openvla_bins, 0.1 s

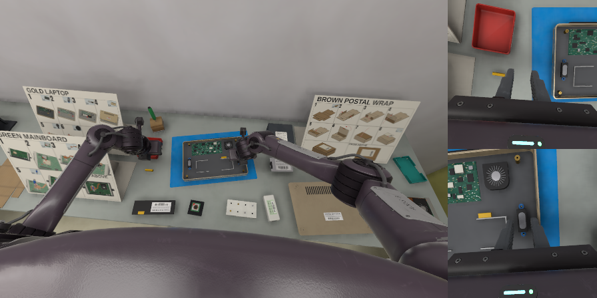R 72 39 878, -4 19 98, 99 -9 6, 28. L -287 15 781, 0 20 98, 100 -1 0, 28. Base. Camera 813, 0 -52 -85

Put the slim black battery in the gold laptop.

128 128 126 128 128 128 64 128 128 128 128 128 128 64 128 128 128
